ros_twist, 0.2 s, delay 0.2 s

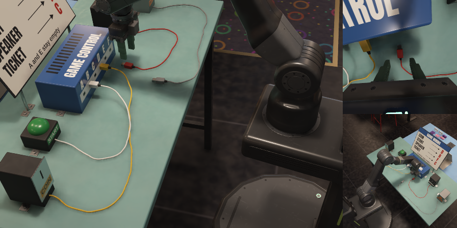R 609 -32 71, 0 0 -100, 2 -100 0, 46. Base. Camera -41 977 966, 32 -63 -71, -91 -40 -5

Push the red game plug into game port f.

twist: {linear: {x: 0.006, y: -0.003, z: -0.112}, angular: {x: 0.00, y: 0.00, z: 0.00}}
gripper: {position: 0.046}
cmd_vel: {linear: {x: 0.000, y: 0.000}, angular: {z: 0.00}}
